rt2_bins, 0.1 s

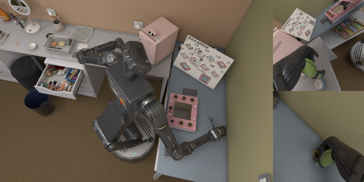R 478 -472 16, 11 24 -97, 94 -35 2, 17, tips 16 23 124, 16 67 125, 6 44 73, -10 40 65, -21 39 59. L 254 339 137, -1 0 -100, -78 63 0, 37, tips 15 -12 124, 15 -82 125, 6 -44 74, -9 -41 66, -21 -39 60. Base. Camera -281 -530 1441, 27 41 -87, 84 -55 0

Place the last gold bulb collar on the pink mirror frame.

0 128 128 128 128 128 128 250 128 128 128 128 128 128 128 128 127 128 128 127 128 129 127 128 128 128 128 128 128 158 128 128 128 128 128 128 128 128 128 128 128 128 128 128 128 128 128 128
